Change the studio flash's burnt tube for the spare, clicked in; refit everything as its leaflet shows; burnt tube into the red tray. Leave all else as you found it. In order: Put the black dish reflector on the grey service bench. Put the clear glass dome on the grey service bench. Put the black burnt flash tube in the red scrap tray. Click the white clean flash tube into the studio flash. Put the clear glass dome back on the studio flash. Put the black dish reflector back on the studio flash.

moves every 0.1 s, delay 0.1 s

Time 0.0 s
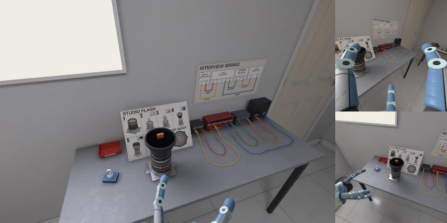C533 R515590291547511588580536453142t500418647i571541647m429541647e538515243

hold
B500501500
B501505500
B502510500
B504515500
B505520500
B505524500
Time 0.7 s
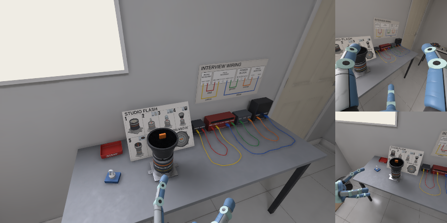C533 R515590291547511588580536453142t500418647i571541647m429541647e538515244

B506528500
B506531500
B507533500
B508535500
B508536500
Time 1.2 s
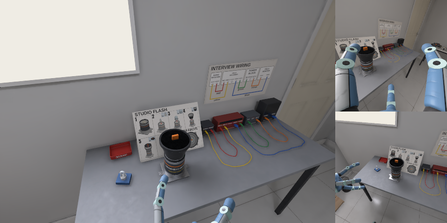C533 R515590291547511588580536453142t500418647i571541647m429541647e538515244

B508537500
B508536500
B508535501
B507533501
B506531500
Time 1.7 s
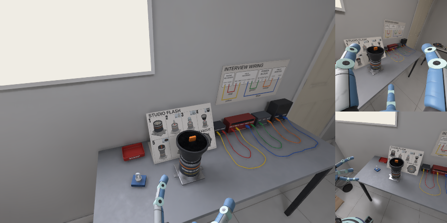C533 R515590291547511588580536452142t500418647i571541647m429541647e538515244

B506528500
B506525500
B505521500
B503516500
B502511500
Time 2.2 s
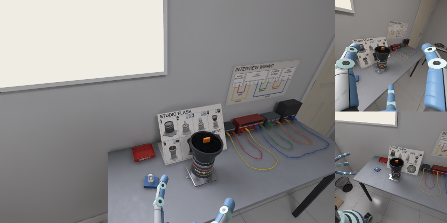C533 R515590291547511588580536452142t500418647i571541647m429541647e538515243

B501506500
hold
hold
hold
hold
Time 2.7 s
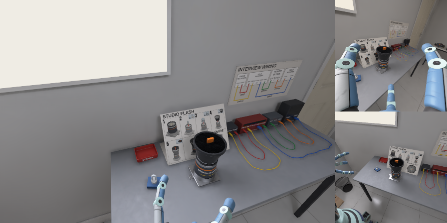C533 R515590291547511588580536452142t500418647i571541647m429541647e538515243

hold
Rt500499499i501501499m499501499
Rt500493496i507504496m493504496
Rt500483490i515509491m485509491
Rt500477484i521512485m479512485
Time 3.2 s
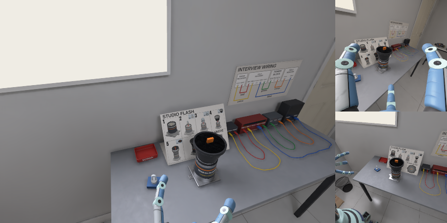C533 R515590291547511588580536452142t500416645i572542646m428542646e538515243

Rt500481485i518510486m482510486
Rt500489490i511506490m489506490
Ri505503495m495503495
hold
hold
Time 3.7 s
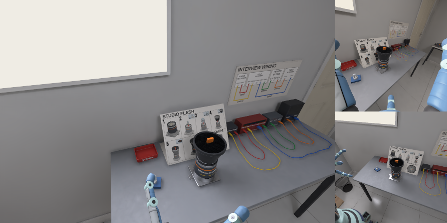C533 R515590291547511588580536452142t500391627i595554630m405554630e538515243

R502500501500502503500t500501501i499500500
R503500503500505507500
R505500504500508510500m501500500
R506500505501510513500i501500499
R506500505501512514500
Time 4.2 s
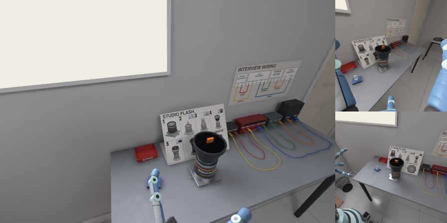C533 R517590292552515584573543447142t500392628i593554631m405555629e540515244

R506500505501512514500
R505500505502512514500m498501499
R505500505502512514500
R504500506502512513500
R504500505503512513500
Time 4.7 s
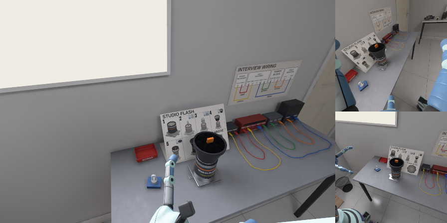C533 R520590294564529571545561435142t500392628i593553631m405555629e544515245

R503500505503513513500
R502500505503513512500
R502500506503513512500
R502500506504513512500
R501500506504513512500
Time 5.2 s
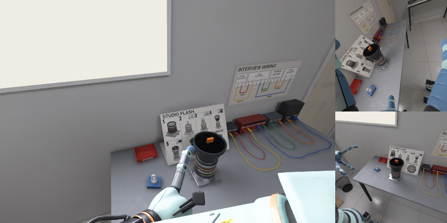C533 R522591297571542556512572431142t500392628i593553631m405555630e545515245

R501500507504514511500
R501500507504514510500
R500501507505514510500
R499501508505514510500
R499501509505514510500
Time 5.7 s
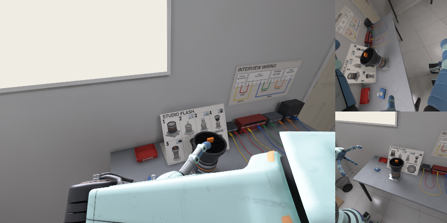C533 R522591300574553540478576439142t500392628i593553631m405555630e544515246

R499501509505514510500
R500502509505515510500
R499502510505515509500
R499502511505515508500
R499502511506515508500
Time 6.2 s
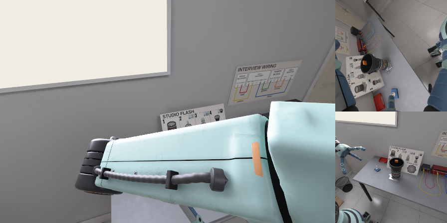C533 R521592304573564525449574457142t500392628i593553631m405555630e542516249

R499503511506515508500
R499503512505515508500
R499503513505515508500
R499504514506515507500
R499504515506516507500
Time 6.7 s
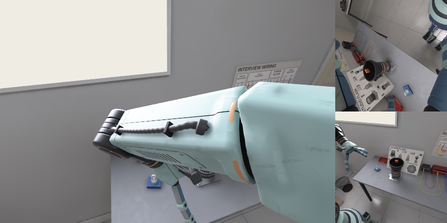C533 R520594310567573511429568482142t500392628i593553631m405555630e540517253

R500504515506516507500
R500505515506516506500
R501505516505516506500
R501505517505516506500
R502506517506516506500
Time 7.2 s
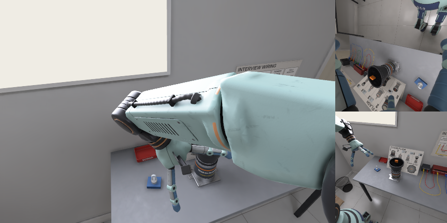C533 R520597318559581499420559513142t500392628i593553631m405555630e537519259

R502506518506516505500
R503506518506516505500
R504507519506516505500
R504507519505516505500
R505507519505517505500
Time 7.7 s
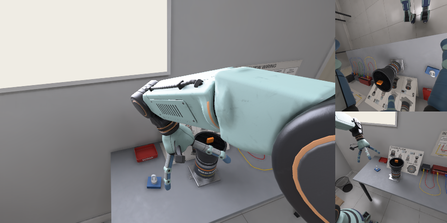C533 R521600328549587491424548544142t500392628i593553631m405555630e536522266

R506507520506517505500
R507507520506517505500
R507507520506516505500
R508508521506516504500
R509508521505517504500
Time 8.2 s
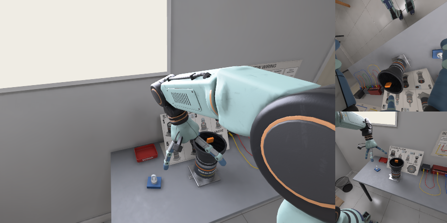C533 R523603338538591486437537568142t500392628i593553631m405555630e537525273

R510507521505517504500
R511507521506517504500
R512507521506517504500
R513507521506517504500
R514507522506516504500
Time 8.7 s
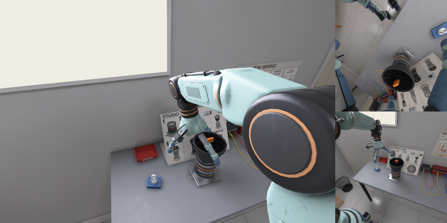C533 R528608351524596484463524590142t500392628i593553631m405555630e539529281

R515507522506517504500
R515506521505517504500
R516506521506516504500
R518506522506517504500
R519505521506517504500
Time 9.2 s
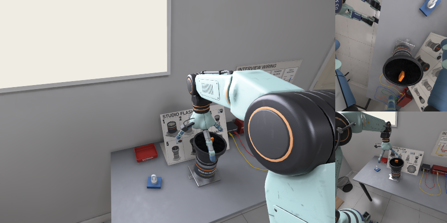C533 R536612363512599488493513599142t500392628i593553631m405555630e543533287

R520504521506517504500
R521504520506516504500
R521503520506516504500
R518502516505513503500
R513501511504509502500
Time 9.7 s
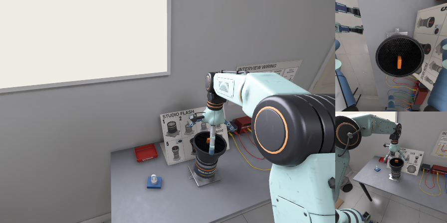C533 R547614375502600496525503597142t500392628i593553631m405555630e549537293

R506501505503505501500
hold
R500500500
hold
R500502500t500505504i494497504m505497503
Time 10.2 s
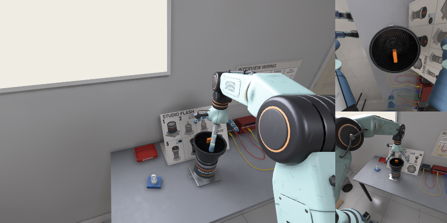C533 R550614378500600500533500594142t500392628i593553631m405555630e551537293

R499513502t500511509i489494508m511493507
R497525504500499501500t500511509i489494509m510494507
R496527505t500513509i491495507m510494507
R496523505500499501500t500512508i488493508m511494508
R497518502t500511507i488493507m510494508
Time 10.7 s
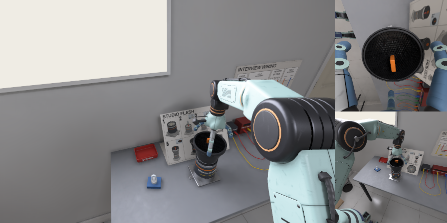C533 R549624380499600500532500595142t500407640i581547640m418547638e551540296

R499513501t500509506i489494506m509495507
R500506500t500508503i496497501m509495504
Rt500507502i502501499m511494502
Rt500502500i495497503m507496503
Rt500510503i477487508m520488507
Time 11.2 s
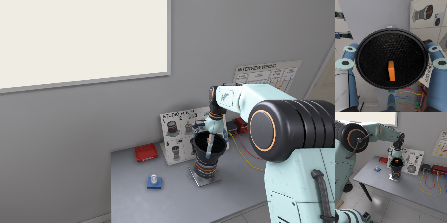C533 R548628380498600500532500595142t500418646i576543643m429542645e551542298

Rt500523505i460478508m535479508
Rt500527505i456476506m541476506
Ri457477506
Ri458478506
Ri459478506
R500501500500497500500m541478506
R500501500500492500500
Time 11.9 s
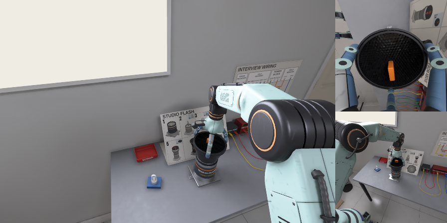C533 R548628380498600501531500595142t500419646i572541645m429540646e551542298

R500501500499487500500
R501501500499483500500i461475506m544481506
R501501500500481500500
R501501500500480500500t500527505i462474506m545482506
R501501500500480500500
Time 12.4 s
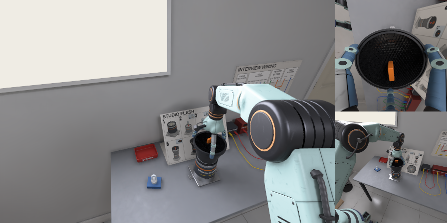C533 R548628381498600500508500600142t500419646i571542645m428539646e551542298

R500501500500480500500
R500501500499480500500
R500501500499481500500
R500501500500481500500
R500501500500482500500
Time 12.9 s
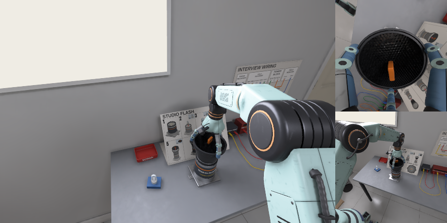C533 R548628381498600500474500597142t500419646i572541645m429541646e551542298

R500501500499482500500
R500501500499483500500m542481506
R500501499500486500500
R500501499500490500500
R500498500
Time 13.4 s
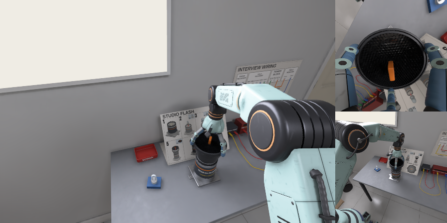C533 R548628380499600500447499585142t500419646i572541645m429541646e551542298

R500495500499498500500
R500488500
R500481500
R500474500
R500470500t501527506i459478507
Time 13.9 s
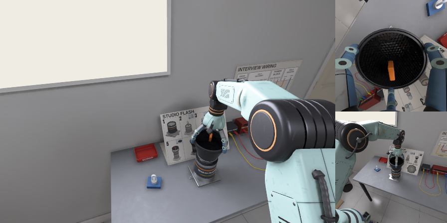C533 R548622380499600499444500583142t500419646i573540645m430541646e551541297

R500467500
R500468500
R500474500
R500482500t501527505m540480506
R500490500
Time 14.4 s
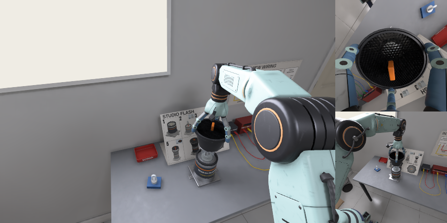C533 R548607380499600499444500583142t500419646i573541645m430541646e551539295

Rt501527505
Rt501527505
Rt501527505
R502499500500501500500t501527505
R510499497500504500500t502527505
R522499494500507500500t502527505i458478507
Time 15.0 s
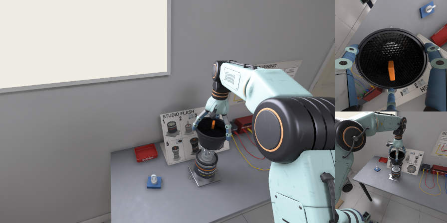C533 R549605380499600499446500584142t500419646i573541645m430541646e551539295

R536498491500512500500t502527505
R545497489500516500500t502527505
R548497488500517500500t502527505
R548498487500517500500t502527505
R548499488500517499500t502527505
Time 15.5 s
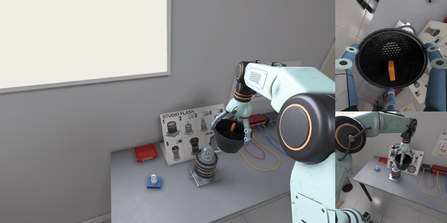C533 R571605375498600499469500595142t500419646i573541645m430541646e558536291

R546502488500517499500t502527505
R540507490500517500500t502527505m539480506
R533513491500517500500t502527505
R526522493500517499500t502527505
R520529494500518499500t502527505
